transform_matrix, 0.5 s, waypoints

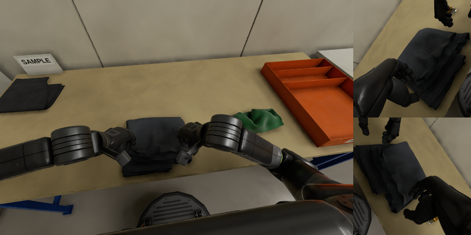R 291 -85 101, -9 -5 -99, 88 47 -10, 34, tips 15 23 125, 21 71 126, 4 71 126, -13 72 122, -28 73 110. L 306 133 101, -10 5 -99, -88 46 11, 35, tips 15 -22 125, 21 -71 125, 4 -72 125, -12 -72 122, -28 -74 109. Base. Head -8 52. Camera 80 -10 586, 58 -9 -81, -14 -99 0
right matrix: -0.469 0.879 -0.090 0.291 0.883 0.466 -0.049 -0.085 -0.001 -0.103 -0.995 0.101; gripper: 0.034; thumb: 0.015 0.023 0.125; index: 0.021 0.071 0.126; middle: 0.004 0.071 0.126; ring: -0.013 0.072 0.122; little: -0.028 0.073 0.110
left matrix: -0.458 -0.884 -0.097 0.306 -0.889 0.455 0.049 0.133 0.001 0.109 -0.994 0.101; gripper: 0.035; thumb: 0.015 -0.022 0.125; index: 0.021 -0.071 0.125; middle: 0.004 -0.072 0.125; ring: -0.012 -0.072 0.122; little: -0.028 -0.074 0.109
base: 0.000 0.000 0.000
head: -0.140 0.909

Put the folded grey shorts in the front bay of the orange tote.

right matrix: -0.434 0.896 -0.092 0.330 0.901 0.432 -0.046 -0.108 -0.002 -0.103 -0.995 0.134; thumb: 0.015 0.022 0.125; middle: 0.004 0.071 0.125; little: -0.028 0.074 0.110
left matrix: -0.420 -0.903 -0.091 0.342 -0.908 0.417 0.043 0.151 0.000 0.101 -0.995 0.133; thumb: 0.015 -0.022 0.124; index: 0.021 -0.072 0.125
